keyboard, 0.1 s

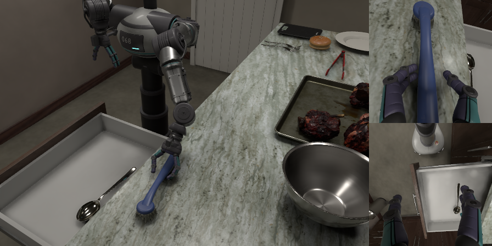R -268 460 975, 0 100 0, 87 0 -49, 83, tips 0 -50 96, 8 49 97, -8 49 97. L -59 613 598, -36 68 -64, -91 -9 41, 38, tips 0 25 96, 8 -24 97, -8 -24 97. Camera 632, 0 60 80, 100 0 0

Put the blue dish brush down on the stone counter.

L> d1 r3 w1 z11 thumb 0 3 0 index 0 -4 0 middle 0 -3 0
